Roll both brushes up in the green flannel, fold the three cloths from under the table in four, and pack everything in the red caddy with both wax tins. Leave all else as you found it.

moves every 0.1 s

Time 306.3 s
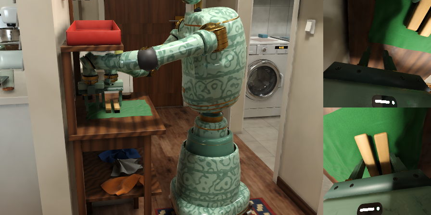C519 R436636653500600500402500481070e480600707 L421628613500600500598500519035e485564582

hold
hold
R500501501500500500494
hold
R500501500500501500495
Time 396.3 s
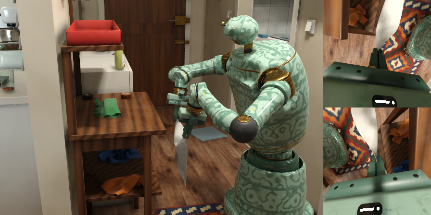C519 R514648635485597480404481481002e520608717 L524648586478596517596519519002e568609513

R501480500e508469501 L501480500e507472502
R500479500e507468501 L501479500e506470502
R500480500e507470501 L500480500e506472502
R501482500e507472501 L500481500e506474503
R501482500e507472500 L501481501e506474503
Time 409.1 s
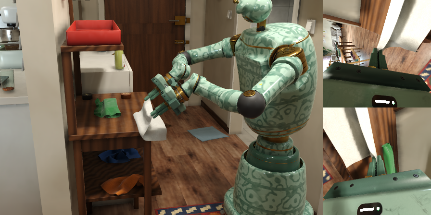C519 R478621631424560476441420488002e529588716 L489621575420560493559580512002e573590519

R512510503499501506500 L512511502499500506500
R511511501499500506500 L511511502498500506500
R510510502499500506500 L511511502498500506500
R510510502499500506500 L510510502499500506500
R510510502498500506500 L509510501499500506500e507506498
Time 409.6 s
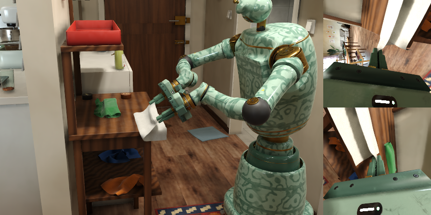C519 R484627633417551475450414490002e532594717 L495627576414550492550586510002e578596518

R509510502498500506500 L509510501499500506500
R508509502499500505500 L508509502499500505500
R507509502499500505500 L508509502499500505500
R506508501499501505500 L507509502499500505500
R507508501499501505500 L507508501499500505500
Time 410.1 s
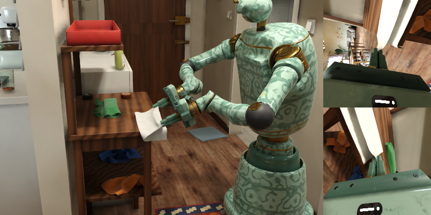C519 R488631633413542475458410492002e535600718 L499631577410542492541591509002e581600518

R506507501499500504500e502504500 L506508501499500504500
R506507501499500504500 L505507501499500504500
R504506501500500503500 L504507501499499503500
R503505501500500502500 L503504501
L502502500500500501500
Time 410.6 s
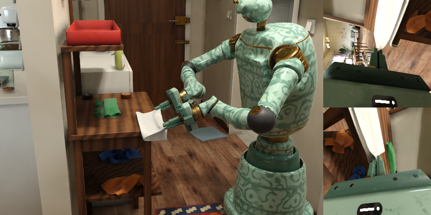C519 R490634634411538474463407493002e536602718 L501634578408538490537593508002e583604518

L501501500
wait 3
L500500500
L499500499
hold
hold
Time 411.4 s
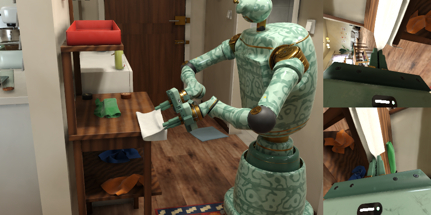C519 R490634634411538474463407493002e536602719 L501634577408537491537593508002e584603518

L501501500
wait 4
R500501500
L500501500
R500502500 L500502500
hold
R500502500 L501502500499499500500
R500502500
L500501500
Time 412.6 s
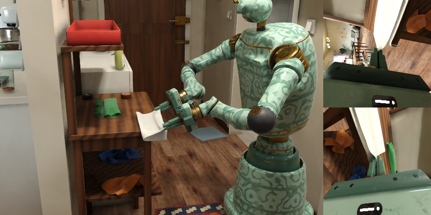C519 R490634634411538474463407493002e536602718 L501634577408537490537593507002e583604519

R500502500500501501500 L500502500
R500502500
R500503500 L500502500
hold
R501502501 L500502500
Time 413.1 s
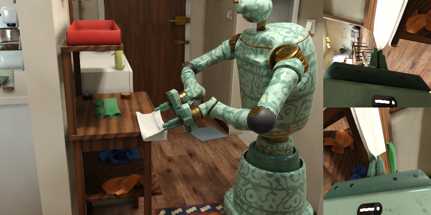C519 R489635634411537475464407493002e537603718 L501635577408537490537593507002e583604519

R500502500 L501502500500499500500
R500503500500501500500 L501502500
L500501500
R500502501 L500502500
R500502501
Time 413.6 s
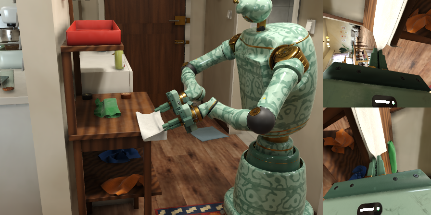C519 R489636634410537476463407493002e537604717 L501635577408538489537593508002e583605519

R500503500 L500502500499499500500
hold
R500503500501501500500 L500502500
hold
R500501500500500500500 L500501500
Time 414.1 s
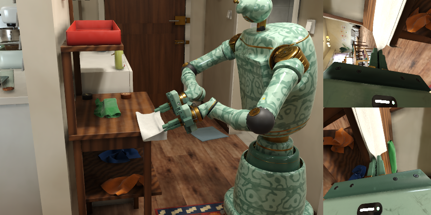C519 R489636634410537477464407493002e537604717 L500636577408538488537593507002e583605520

hold
hold
hold
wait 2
R501501501501501499500
R500502501
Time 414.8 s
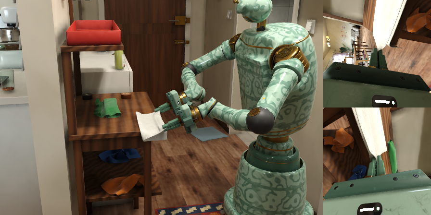C519 R489636634410538477463407493002e537604717 L500636577408538488537593507002e583605520

hold
hold
R500502502 L501501501
R501502503 L501501502
R501502504 L501501503
R501502505 L501501504
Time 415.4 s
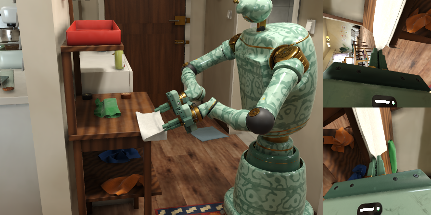C519 R489636635410538477463407493002e537604718 L501636578408538488537593507002e583606520

R500502505 L501501505
R501502505 L501500505
R501502506 L501501505
R501502506 L501501505
R501502506500501500500 L500501505
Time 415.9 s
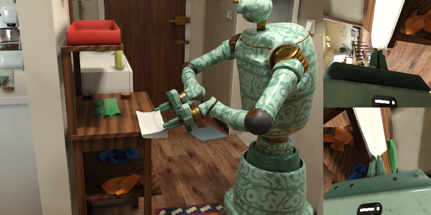C519 R490636637410538477463407493002e538603720 L501636581408538488537593507002e582607522

R501502506 L500500505
R501502506 L501501505
R501502506 L501501505
R501502506 L501501505
R501502505 L500500504
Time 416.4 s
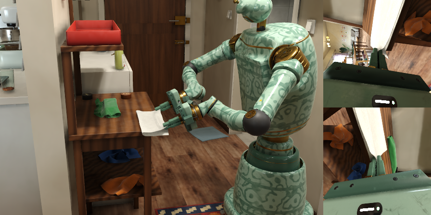C519 R490636640410537478463407493002e539603722 L501636583408538488537593507002e581608524

R501502504 L500500503500499501500
R500502504 L501501503
L501501502
hold
hold
hold
